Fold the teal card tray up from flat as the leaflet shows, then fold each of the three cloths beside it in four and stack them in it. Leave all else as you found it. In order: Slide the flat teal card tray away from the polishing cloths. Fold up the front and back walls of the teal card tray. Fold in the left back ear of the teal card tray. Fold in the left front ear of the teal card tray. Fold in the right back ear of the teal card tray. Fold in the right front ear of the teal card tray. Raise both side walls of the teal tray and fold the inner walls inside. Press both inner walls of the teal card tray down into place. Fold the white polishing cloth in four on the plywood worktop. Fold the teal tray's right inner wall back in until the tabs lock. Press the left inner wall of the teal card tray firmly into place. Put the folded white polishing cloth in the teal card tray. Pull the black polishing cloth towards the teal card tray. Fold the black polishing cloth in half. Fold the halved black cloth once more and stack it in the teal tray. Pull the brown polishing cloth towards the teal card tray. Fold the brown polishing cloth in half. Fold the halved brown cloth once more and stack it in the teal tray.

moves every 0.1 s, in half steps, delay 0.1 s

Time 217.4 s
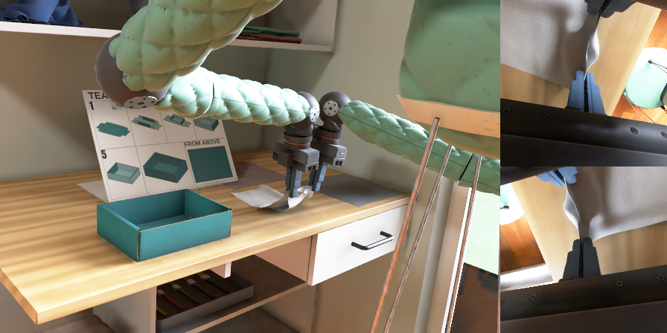C515 R549593557485599495433493574003e666564500 L533593543500600509567507426002e459514438

R489444508496500498500e482482550 L488444505496500498500e492470514
R488438509497500496500e498460579 L487442507e492472514
R490438510e509442596 L488440509499500497500
R490440510496500498500e512434600 L488440509497500496500
R488440509496500498500e507430597 L485440508
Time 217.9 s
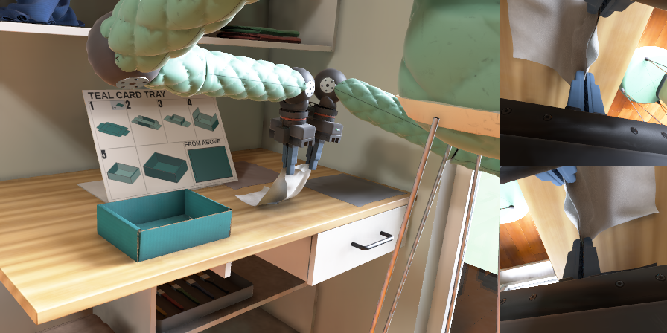C515 R546578560487599493432496574003e666556515 L530579545502600507567504426002e455507440

R483438511e494436587 L482438508498500499500
R480438512498500499500e487442575 L481440510496500498500
R480438512496500498500e486436577 L480442512
R482440513e486432577 L480442512
R483440511498500499500e483440566 L482442508498500499500
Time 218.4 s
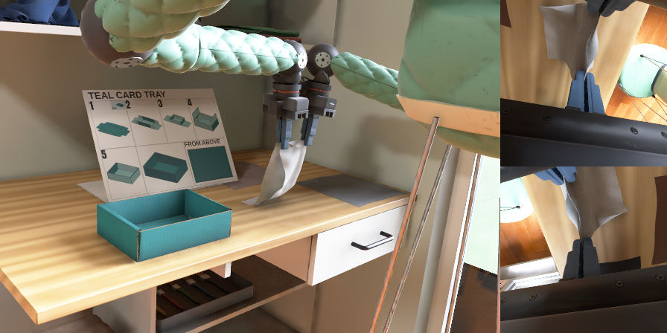C515 R541563564489599491432499574003e667539536 L525564549503600505567501426002e452499442

R485438508498500499500e482444558 L485438508
R486436504e478456545 L486438504
R487436500e480458541 L485438499
R485440494e479458539 L483438493
R482440490e475466534 L483440489
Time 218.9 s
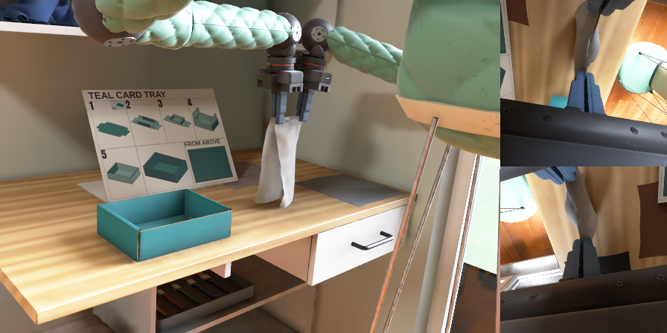C515 R537548566489599490432500574003e664524551 L521548551504600504567500426002e449491443

R481442485e474462536 L483442486
R478444481e472462535 L478444481
R476446473e472458535 L474448472
R472454464e465474527 L473456465
R470462459e457496516 L472464460
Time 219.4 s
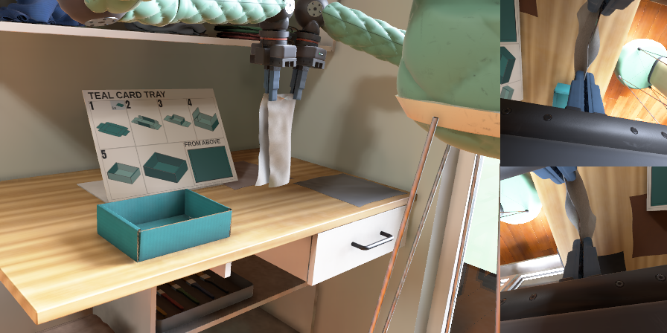C515 R531534561489599490432500574003e659513560 L515534546504600504567501426002e443484440

R467470455e455496516 L467470455
R467474452e456488519 L465474451
R466476454e453492515 L467476452
R467478452e454486518 L467478452
R466480450e452486517 L465480451
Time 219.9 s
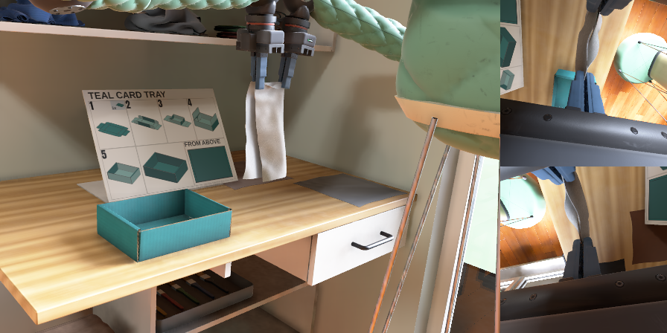C515 R522528550489599490432500574003e649509565 L506528535504600504567501426002e434481430

R469480449 L468480451
R474482447e454496509 L473482449
R501488453e488476514 L502488451
R532492458e521478507 L531494455
R550496461e537488499 L549498460
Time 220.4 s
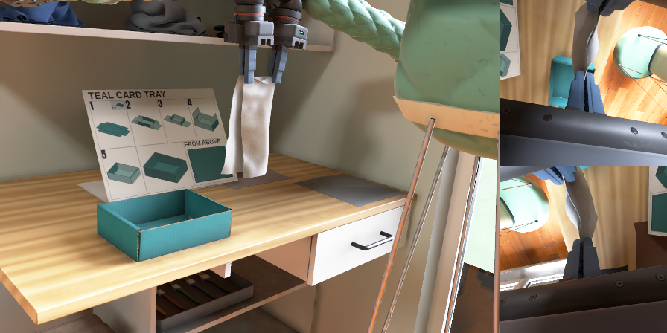C515 R517524538489599490432500574003e641505569 L502524523504600504567500426002e427480419

R552498458 L551498460
R547498459 L547496459
R544496460 L542498459
R545496458 L543498458
R545498458 L546498457
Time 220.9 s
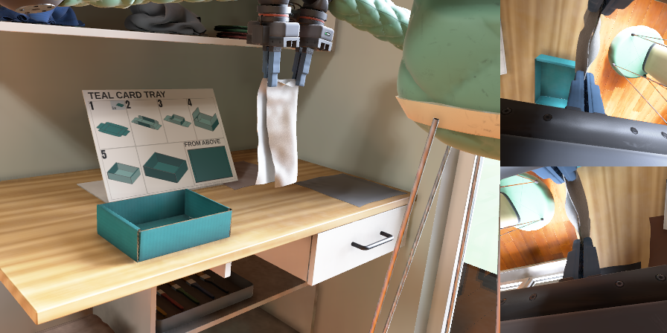C515 R530524528489599490432500574003e652501568 L514524513504600504567501426002e427482418

R547498459 L547498459
R550498459 L548498458
R549496460 L548498458
R547496459 L547498459
R547498459 L547498459
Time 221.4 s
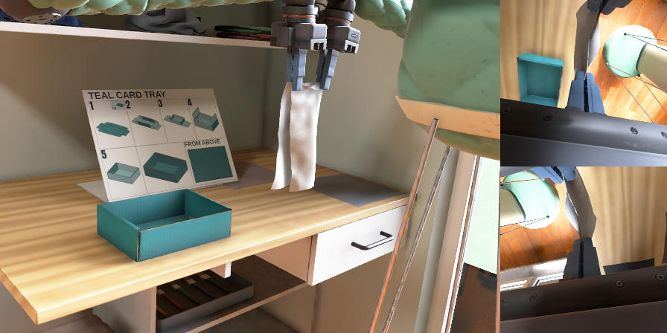C515 R544524517489599490432500574003e664497567 L528524501504600504567501426002e430486420

R537498465 L542496461e508504511
R520498479 L526498473
hold
hold
R498498499500502500500
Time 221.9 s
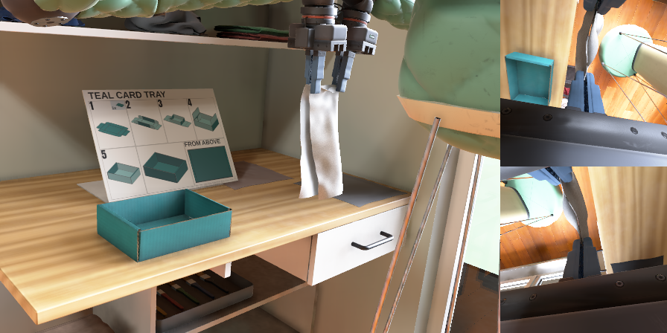C515 R549524512489599490432500574003e668495566 L534524496504600504567500426002e431486422

hold
R502496496 L502496496
hold
R502496496
L500496496
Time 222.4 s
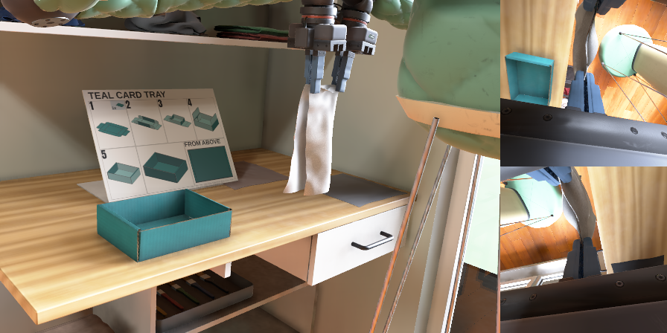C515 R549524512489599490433500574003e668495566 L534524497504600504567500426002e431486422

hold
L500498496
hold
hold
hold
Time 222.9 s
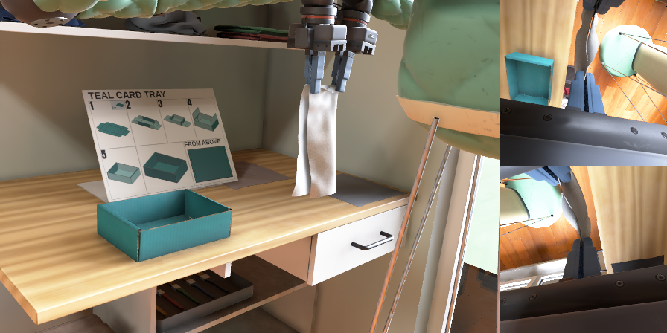C515 R549524513489599490433500574003e668495566 L534524496504600504567500426002e431486422

hold
R502498496501500498500 L520496479500502500500
L534496466
L528498474500500500500
R501496498500500500500
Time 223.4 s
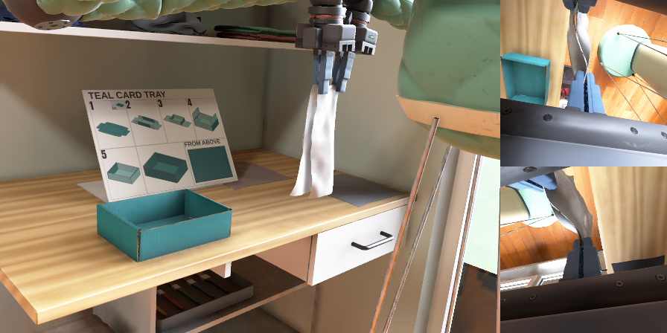C515 R549524512489599489433501574003e668495566 L538524493504600505567501425002e432487423

L503498490
hold
L499498493
hold
hold
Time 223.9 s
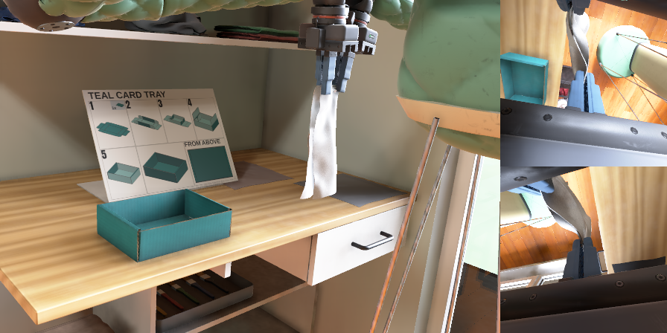C515 R549524512489599489433501574003e668495566 L539524493504600504567501426002e432487423

hold
hold
hold
hold
hold
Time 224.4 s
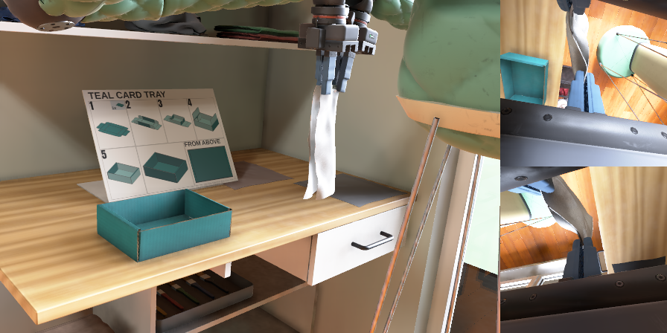C515 R549524512489599489433501574003e668495566 L539524493504600504567501426002e432487423

hold
hold
hold
hold
hold
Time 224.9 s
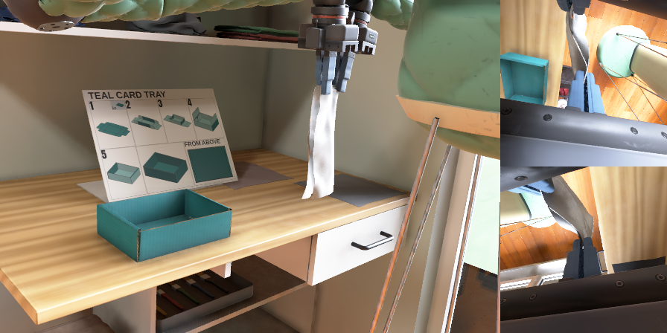C515 R549524512489599489433501574003e668495566 L539524493504600504567501426002e432487423

hold
hold
hold
hold
hold
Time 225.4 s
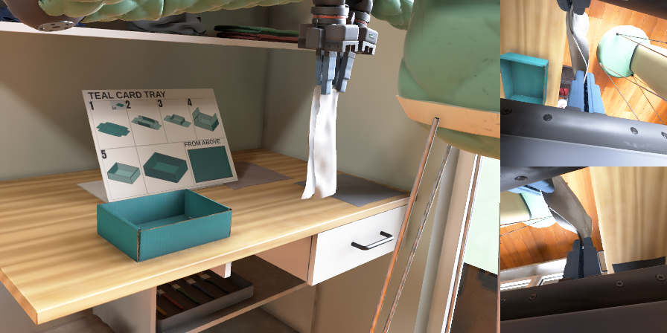C515 R549524512489599489433501574003e668495566 L539524493504600504567501426002e432487423

hold
hold
hold
hold
hold
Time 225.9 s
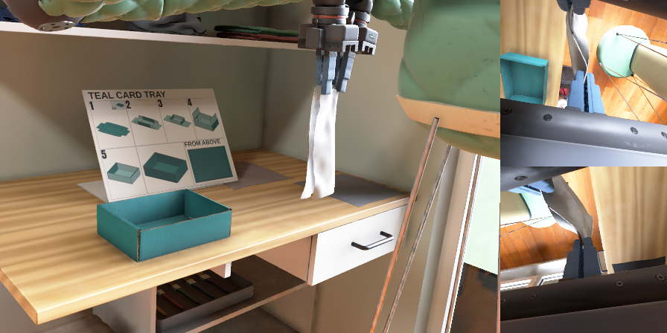C515 R549524512489599489433501574003e668495566 L539524493504600504567501426002e432487423

hold
hold
hold
hold
hold
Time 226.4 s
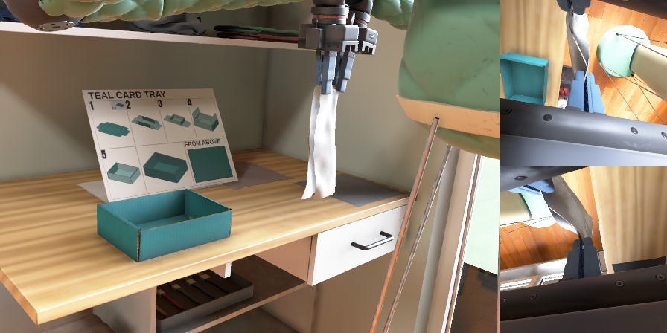C515 R549524512489599489433501574003e668495566 L539524493504600504567501426002e432487423

L492498498
L485500503498502499500
L480500507498504499500
L477498508
L476498510497502501500
L482498508
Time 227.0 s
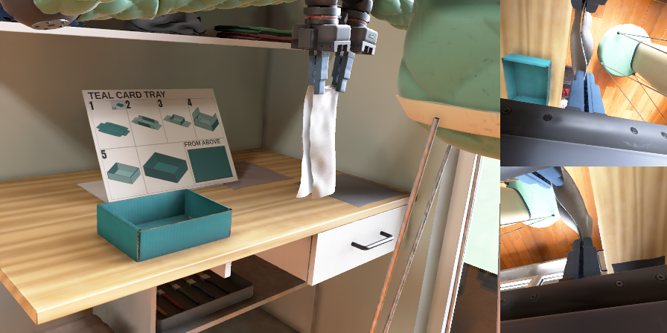C515 R549524512489599489433501574003e668495566 L535524495505600504566500424002e431487421

L489498503
hold
hold
hold
hold
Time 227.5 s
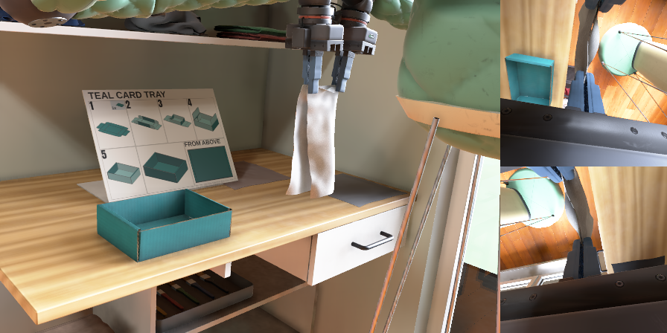C515 R549524512489599489433501574003e668495566 L533524497505600503565499424002e430486421

hold
Re497518494
Re494540485
Re494554478
Re491560475
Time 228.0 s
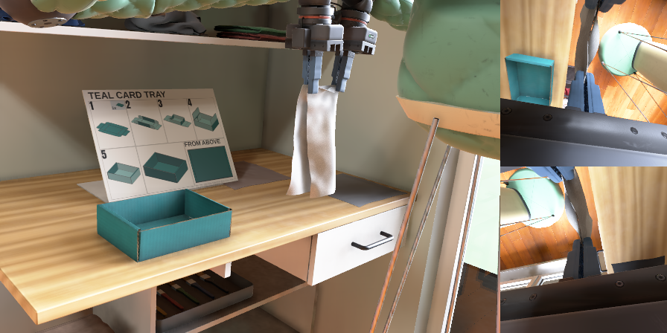C515 R549524512489599489433501574003e668498564 L533524497505600503565499424002e430486421

Re488564471
Re487566470
Re484566466
Re482570463
Re479572459
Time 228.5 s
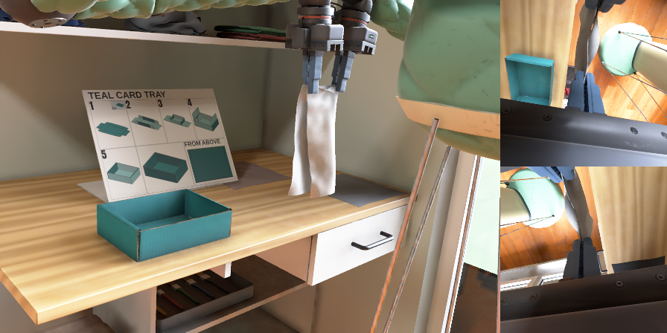C515 R549524512489599489433501574003e665514557 L533524496505600503565499424002e430486421

Re475572457
Re474570456
Re477558463
hold
hold
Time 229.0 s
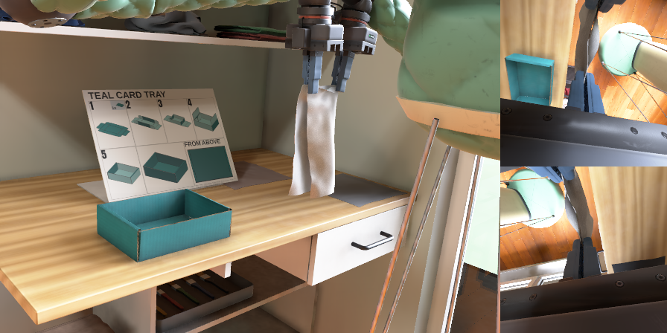C515 R549524512489599489433501574003e660532546 L533524496505600503565499424002e430486421

hold
hold
R488496496e487488516 L485498494
R473496492e474472531 L471498491
R454496489e459460546 L454496489500502500500
R444496486e450454550 L443496487
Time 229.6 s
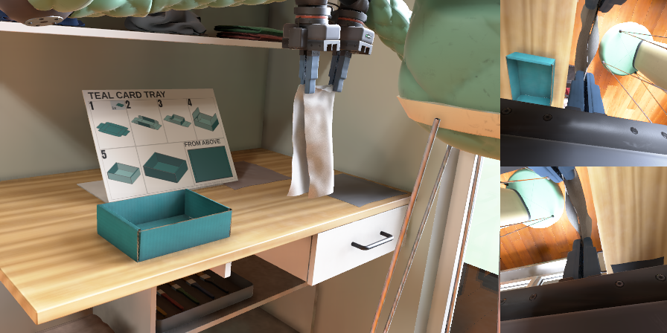C515 R545524511489599489433501574003e654528551 L529524496505600503565499424002e428486416

R442496485500502500500e447454548 L441496486
R442496485e443452547 L441496486
R444496486e442452544 L444496486
R441496486e440452540 L442496485
R440496486e437452536 L441498484
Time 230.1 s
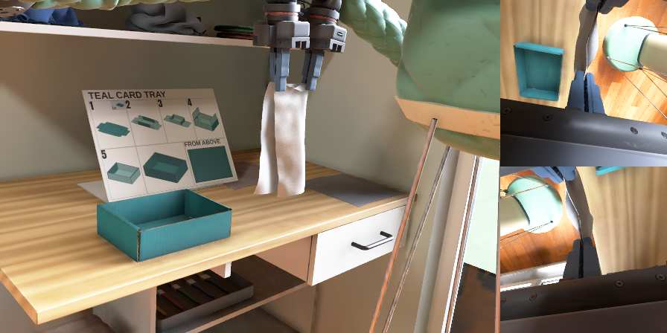C515 R531524509490599490434501575003e642519561 L515524494505600503565499424002e422484406

R441496484500502500500e435450536 L440498486499502502500
R441498484e435450533 L439498483
R441498484e434466521 L441496484
R441496484 L442496485
R442496482 L441498484
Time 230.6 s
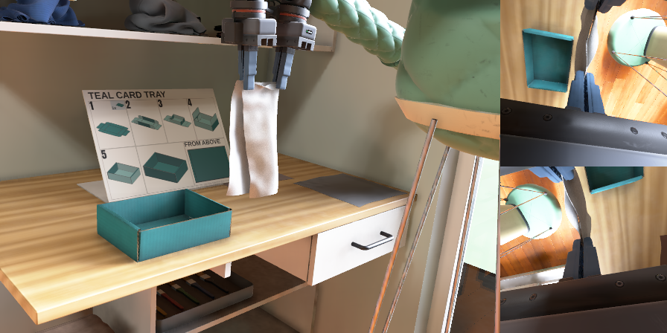C515 R514524505490599489434501575003e622507569 L498524490504600502564499423002e416480391

R442498482 L442498482502502501500
R443498483502502501500e435492499 L443498483
R443498483e437474507 L443498483
R441498484e435480503 L442498482
R442498482 L442498482
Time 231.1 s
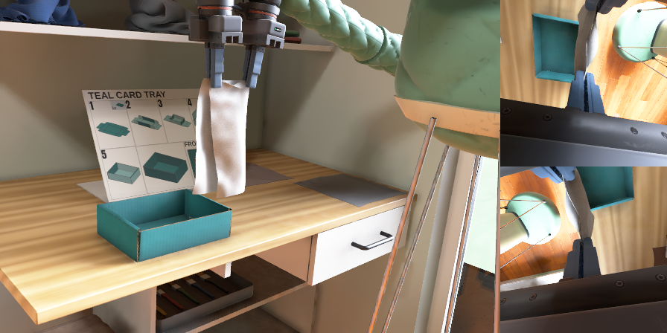C515 R500525502489599490435501576003e609506569 L484524487504600503563500422002e413479380

R444498481 L442498482
R443498483 L442498482
R447500485 L446498482
R457498486 L457498486
R472498489 L472498489
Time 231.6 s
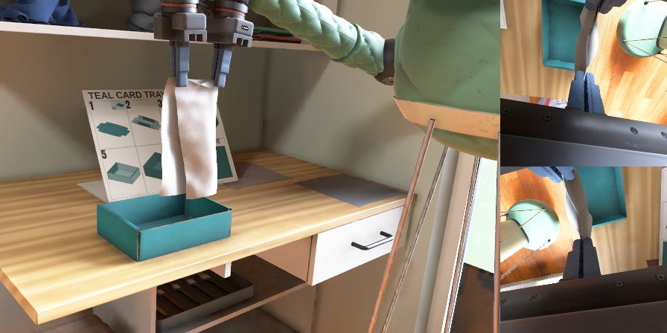C515 R483525498489599490435501576003e591507566 L467525483504600503563500422002e411477367

R487498495 L487498495
hold
hold
L504498500500502500500
hold
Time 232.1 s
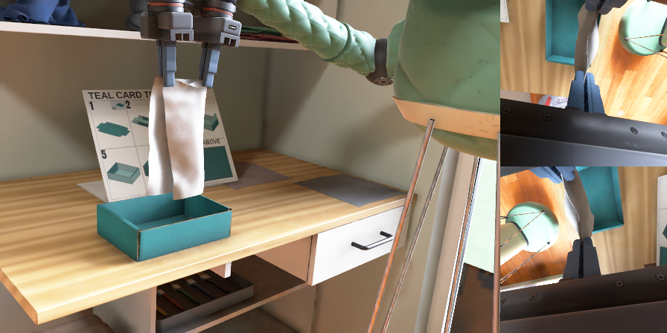C515 R480525497489599490435500576003e589507565 L464525482504600503563500422002e410476365

hold
hold
hold
hold
R504498502 L504496502
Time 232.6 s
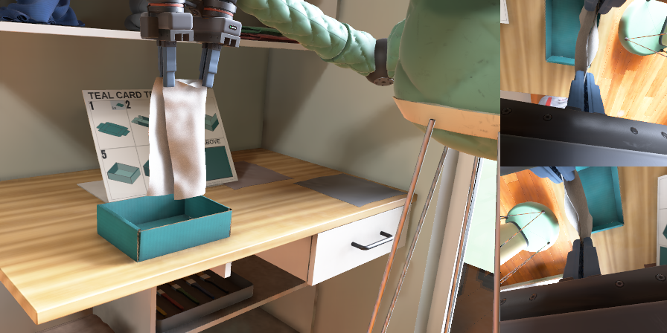C515 R480525497489599490435500576003e589507565 L464525482504600503563500422002e410476365

hold
hold
hold
hold
hold
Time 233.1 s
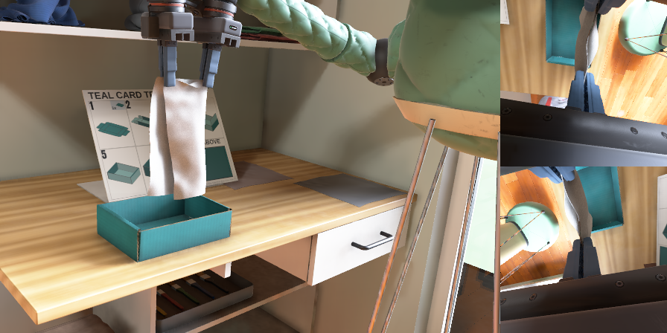C515 R480525497489599490435500576003e589507565 L464525482504600503563500422002e410476366

R513496505 L513498505
R527496513 L526498512e503500531
R540496522 L539496521
R548498528 L548494528
R552498530 L552496530
R552496530 L550498529
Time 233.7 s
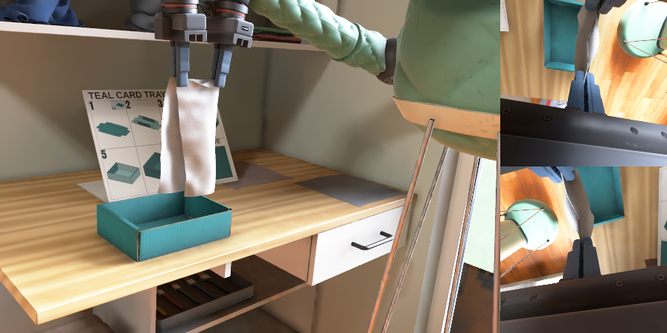C515 R487525501489599490435500576003e597506568 L471525486504600503562500422002e411477373

R548496528 L548498528
R548498526 L549498527
R548498526 L548496526
R549496527 L548496526
R549496527 L549498527
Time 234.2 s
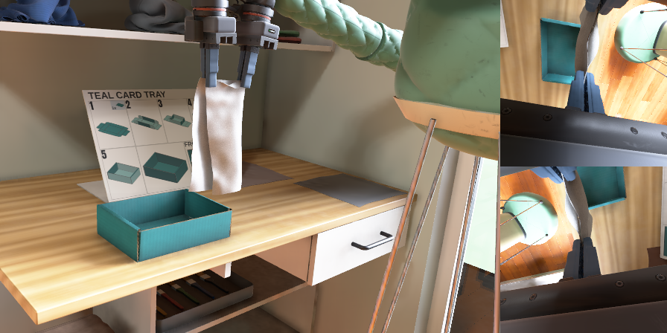C515 R500525509489599490435500576003e613503571 L484525494504600503563500422002e414479387

R549498527 L549498527
R548498526 L548498526e517502552
R548498526 L548498526
R548500526 L548500526
R548504526 L548502526
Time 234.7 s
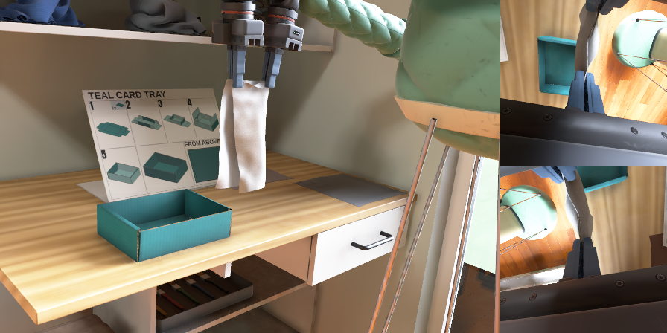C515 R513525517489599490435500576003e630499573 L497525502504600503563500422002e419480401

R548504526500502500500 L546504525
R548504524 L546506525
R547508523 L546508525
R546510525 L546510525
R546512525 L546512525
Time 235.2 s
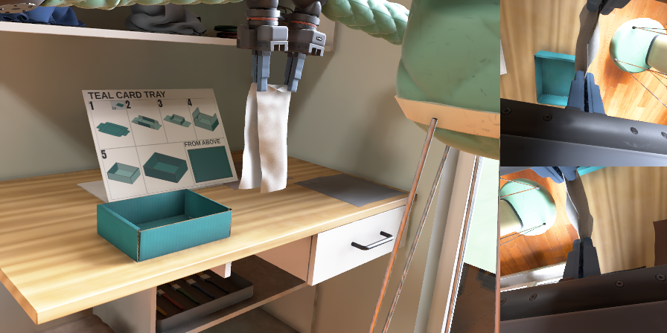C515 R526527524489599490436500576003e648493572 L509527510504600503563500422002e425483413

R546514525 L546516525500502500500
R542518523 L542518523
R540526522501502498500 L540524524
R533534518 L532532520
R526540514 L526540514
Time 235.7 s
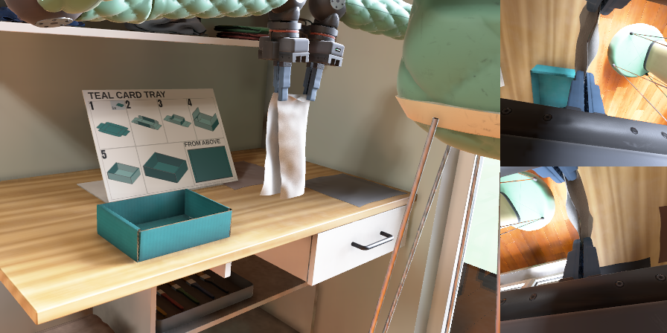C515 R537533532489599490436501577003e664487570 L521532517504600503562499421002e432487424

R521546511 L519546510
R518544510 L516544509
R509526505 L510528503
hold
hold
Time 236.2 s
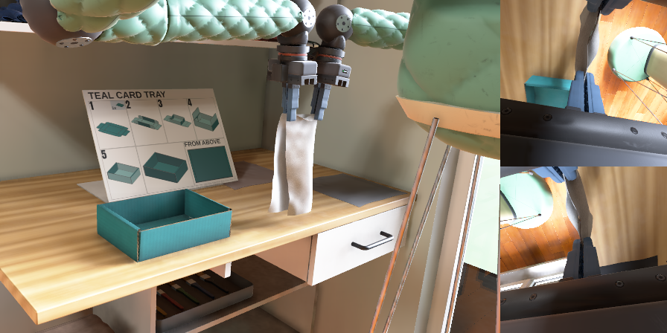C515 R543544535489599490436501577003e671486568 L526543521504600503562499421002e437493428

R500496496
hold
hold
R499496497 L499496497
R498496495 L498496495
hold
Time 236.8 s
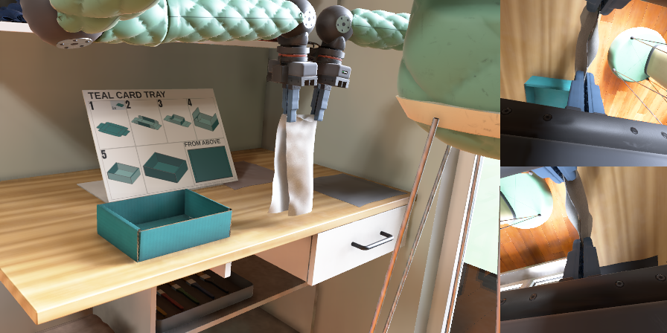C515 R543544535489599490436501577003e671486568 L526543521504600503562500421002e437493428

hold
hold
hold
R493516508 L493516505e504502505
R484536516 L484536516
R477542522 L476542523
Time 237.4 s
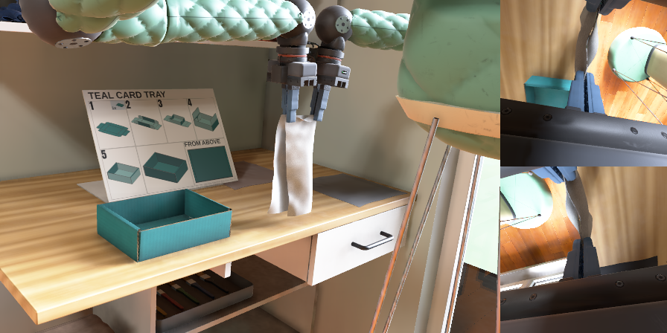C515 R542545536489599490436501577003e670487568 L525545521504600503562500421002e437493427

R475538525 L472538526
R473536529 L471536528
R474534527 L474534527
R474534527 L474534527
R474536527 L475536525
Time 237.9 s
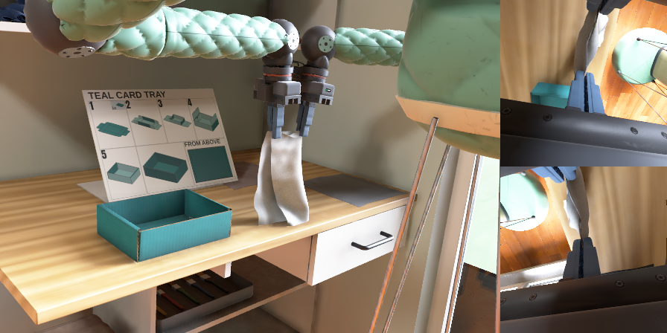C515 R534557544490599490436501577003e664494568 L517557530504600503562499421002e439497428

R474536527 L475536525
R474536527 L474536527
R474536527 L472536526
R475536525 L473536524
R475536525e468520501 L473536524
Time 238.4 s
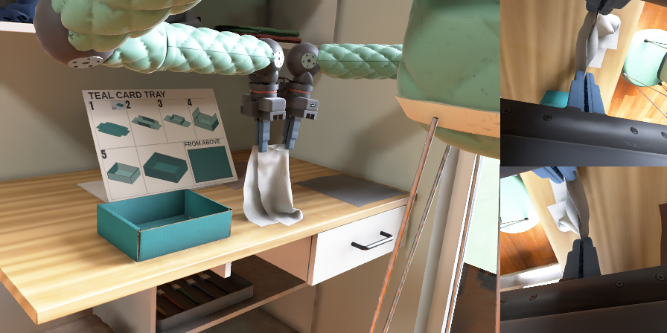C515 R528567551490599490436501577003e659499567 L511566537505600502562499421002e441500429

R474536527 L472536526
R476536528 L474536527
R476536528 L475536525e521510520
R474534527 L475536525e522508523
R474534527 L474536527
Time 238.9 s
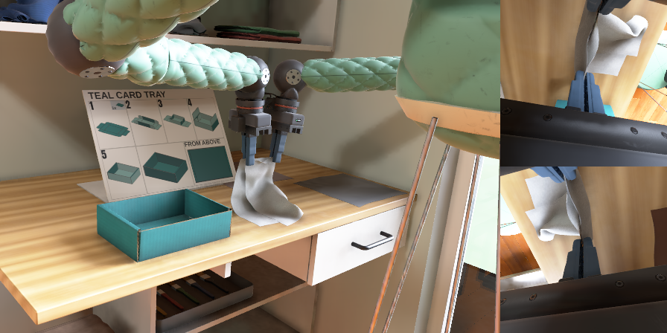C515 R521577559489599490436501577003e652504567 L504577544505600503562499421002e445503431

R474536527 L472536526
R474536527 L473534524
R474534527 L475534525
R476534528 L475536525
R476534528 L474536527
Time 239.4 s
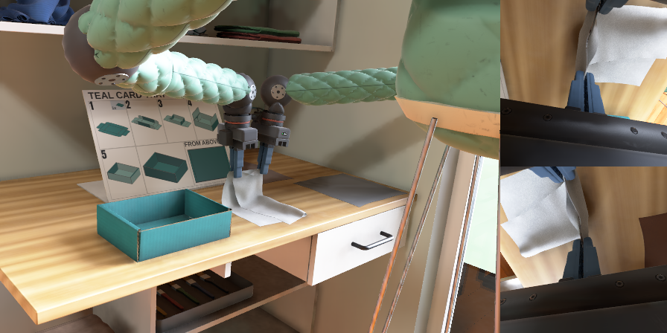C515 R514588567490599490436501577003e644510566 L497587552505600503562499421002e449506435

R474536527 L472536526
R474536527 L472534526
R474536527 L472534526
R475534530 L474534527
R473530529 L472530526
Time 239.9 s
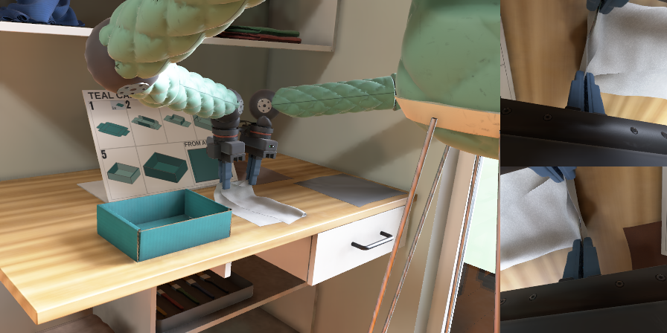C515 R507598575489599490436501577003e636515564 L490598560505600503562499421002e456509440

R479524523 L477522522
R485514515 L483514514e535500532
R493504508 L493506505
hold
hold
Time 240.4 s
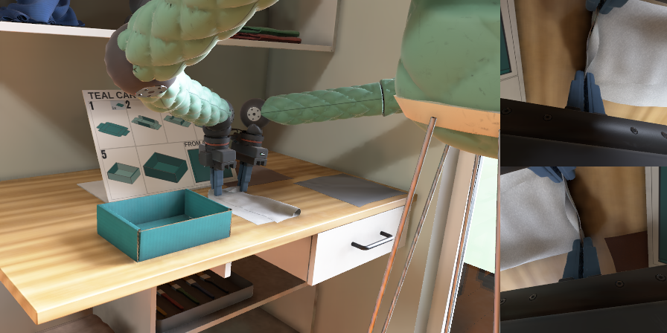C515 R502604580489599490436501577003e629518563 L485604566505600503562499421003e461510444

hold
R501498498500500500519 L499500497500500500519
hold
hold
hold
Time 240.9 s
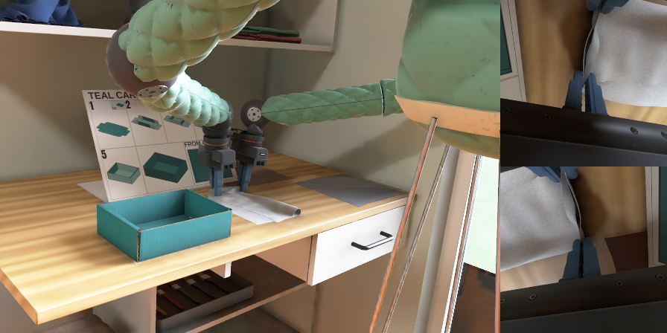C515 R502605580489599490436501577005e629518563 L485604566505600503562499421017e461510444

hold
hold
hold
hold
R496490503 L496490503
R492484507 L493482505
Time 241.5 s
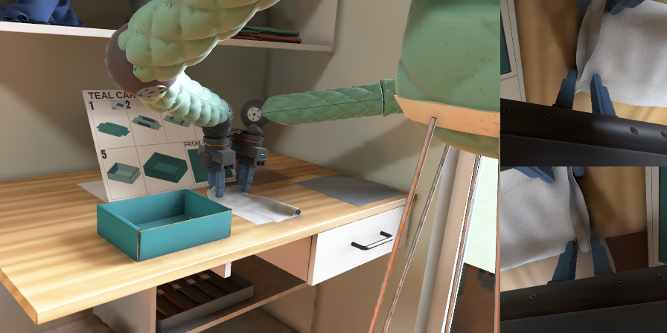C515 R502604580489599490436501577022e629518563 L485604566505600503562499421022e461510444

R491474509 L492474507
R492468507 L492468507
R495462504 L494462503
R502462501500500500506 L496462495500500500506
R509462500 L497464489
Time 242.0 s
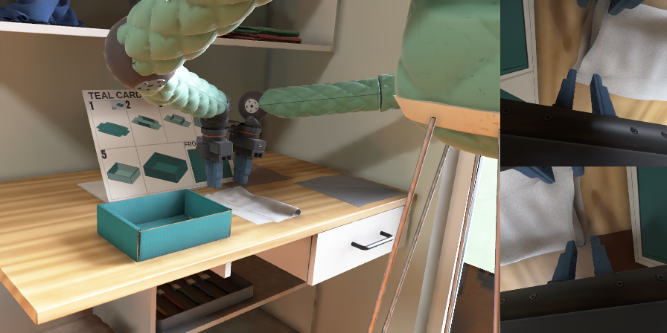C515 R500598583489599490436501577022e628516565 L483598568505600503562499421022e460507445

R512464499500500500508e500486509 L496464486500500500508
R512472499 L498470487
R509480500 L497480489
R505490498 L499490493
hold
